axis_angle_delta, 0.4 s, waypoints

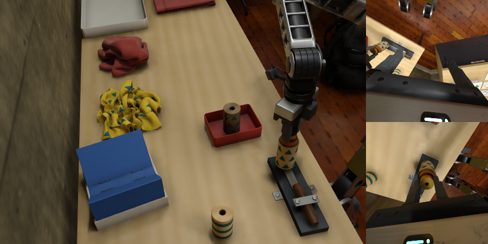R 428 -117 150, 1 0 -100, -95 -33 0, 31. L 306 153 352, 0 0 -100, 0 100 0, 110. Base. Camera 917 348 846, -28 -65 -71, -88 46 -7

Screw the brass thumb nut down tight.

right position: 0.0 0.0 0.0; rotation: -0.01 0.01 -1.00 1.1; gripper: 7.0
left position: 0.0 0.0 0.0
base: 0.0 0.0 0.0
